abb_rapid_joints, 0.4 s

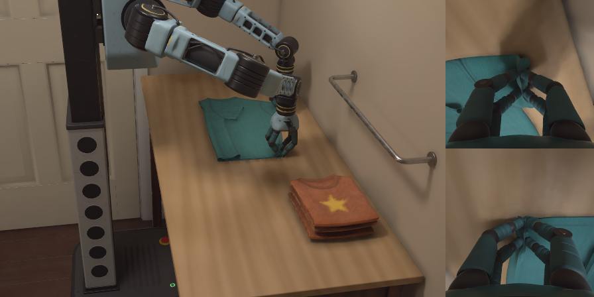R joints 71 31 -103 80 -104 65 56, 487 -145 796, 0 0 -100, -100 2 0, 0, tips 18 0 130, 19 16 130, -19 15 130, -19 -1 130. L joints 72 15 -104 48 -91 64 2, 569 144 797, 0 0 -100, 83 -55 0, 0, tips 18 8 131, 19 -8 131, -19 -3 131, -19 12 130. Torso joints 751. Base. Camera -23 -1632 1732, 18 84 -52, 98 -19 3
T_ROB_R: MoveAbsJ [70.6,30.6,-102.8,80.2,-103.9,65.1,55.6], vmax, fine, tool0;
T_ROB_R: g_MoveTo 0.0;
T_ROB_R: Set_thumb [18.4,-0.5,130.0];
T_ROB_R: Set_index [18.6,15.5,130.1];
T_ROB_R: Set_middle [-18.6,15.0,130.2];
T_ROB_R: Set_ring [-18.6,-1.2,130.1];
T_ROB_L: MoveAbsJ [72.1,15.0,-104.0,48.1,-91.2,64.4,2.0], vmax, fine, tool0;
T_ROB_L: g_MoveTo 0.0;
T_ROB_L: Set_thumb [18.2,7.8,130.7];
T_ROB_L: Set_index [18.6,-8.3,131.0];
T_ROB_L: Set_middle [-18.6,-3.0,130.7];
T_ROB_L: Set_ring [-18.6,12.0,130.1];
Set_torso [750.7];
Set_base [0.0,0.0,0.0];

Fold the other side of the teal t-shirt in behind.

T_ROB_R: MoveAbsJ [70.3,31.1,-103.1,81.1,-104.4,64.7,56.3], vmax, fine, tool0;
T_ROB_R: Set_thumb [18.4,21.7,114.5];
T_ROB_R: Set_index [18.6,-19.0,109.1];
T_ROB_R: Set_middle [-18.6,-18.6,109.4];
T_ROB_R: Set_ring [-18.6,30.7,104.8];
T_ROB_L: MoveAbsJ [71.9,15.8,-104.3,49.3,-91.5,64.2,2.5], vmax, fine, tool0;
T_ROB_L: Set_thumb [18.3,-16.0,115.9];
T_ROB_L: Set_index [18.6,27.5,105.4];
T_ROB_L: Set_middle [-18.6,29.3,105.3];
T_ROB_L: Set_ring [-18.6,-21.8,108.5];
Set_base [-0.1,0.0,0.0];
